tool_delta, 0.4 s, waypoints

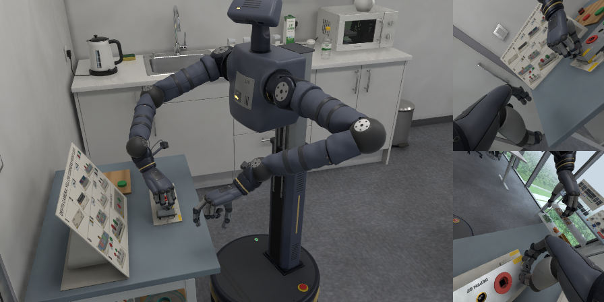R -227 834 1163, 0 100 0, 74 0 -67, 20, tips 15 25 125, 24 60 126, 6 60 126, -10 40 66, -21 39 60. L -61 775 982, -25 94 -25, 95 29 13, 66, tips 15 -6 125, 24 -87 125, 7 -87 125, -10 -40 66, -21 -39 59. Base. Camera 897, -1 48 88, 100 2 0

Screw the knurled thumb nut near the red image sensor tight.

R501498500500500565481t502522494i498488496m499490495r500500497l501500497 L500500500500500500501t500500500i500501500m500500500r500500500l500500500 B500500500
